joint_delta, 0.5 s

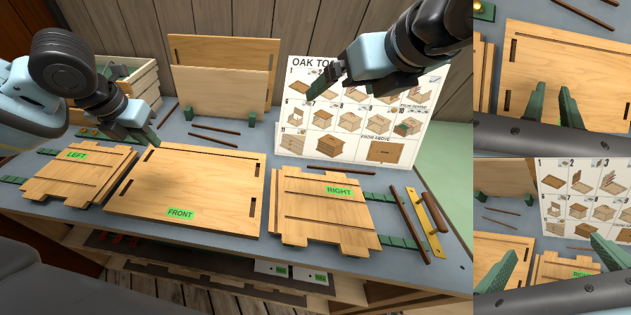R joints 135 36 -80 109 -103 80 -128, 564 -98 287, 61 22 -76, 38 -92 3, 110. L joints 92 60 -44 123 78 -101 53, 481 297 154, 32 -8 -94, -2 -100 8, 22. Torso joints 385. Base. Head 13 46. Camera 201 18 448, 67 16 -72, 23 -97 0

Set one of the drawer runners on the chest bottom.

L522460466469437475487500 B500500500
